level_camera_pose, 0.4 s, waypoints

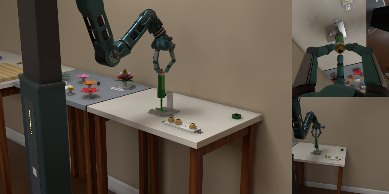R 65 450 2005, -5 100 0, -100 -5 4, 31, tips 0 -24 153, 20 12 152, -20 12 152. Base. Camera 663, 0 28 96, 100 1 0
R516613751495600500400495504031t500500500i500500500m500500500 B500500500

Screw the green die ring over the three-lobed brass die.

R521605752495600500400495503033t500499500i501500500m499501500
